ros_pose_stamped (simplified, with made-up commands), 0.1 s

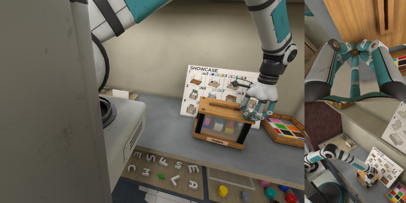R 464 -486 181, 0 0 -100, 24 -97 0, 21, tips 0 -19 146, 18 -5 147, 11 15 146, -11 15 147, -18 -6 146. Base. Camera -133 -192 486, 86 20 -46, 25 -97 6
pose: {position: {x: 0.4640, y: -0.4861, z: 0.1809}, orientation: {x: -0.993, y: -0.121, z: 0.001, w: 0.000}}
gripper: {position: 0.0212}
thumb: {thumb_x: 0.0000, thumb_y: -0.0186, thumb_z: 0.1465}
index: {index_x: 0.0176, index_y: -0.0054, index_z: 0.1465}
middle: {middle_x: 0.0111, middle_y: 0.0149, middle_z: 0.1464}
ring: {ring_x: -0.0111, ring_y: 0.0150, ring_z: 0.1465}
little: {little_x: -0.0176, little_y: -0.0060, little_z: 0.1463}
base: {forward: 0.0000, left: 0.0000, turn_left: 0.000}

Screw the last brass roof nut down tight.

pose: {position: {x: 0.4649, y: -0.4858, z: 0.1808}, orientation: {x: -0.939, y: -0.344, z: 0.001, w: 0.001}}
gripper: {position: 0.0215}
thumb: {thumb_x: 0.0000, thumb_y: -0.0181, thumb_z: 0.1465}
index: {index_x: 0.0173, index_y: -0.0053, index_z: 0.1463}
middle: {middle_x: 0.0108, middle_y: 0.0146, middle_z: 0.1462}
ring: {ring_x: -0.0114, ring_y: 0.0152, ring_z: 0.1467}
little: {little_x: -0.0177, little_y: -0.0061, little_z: 0.1462}
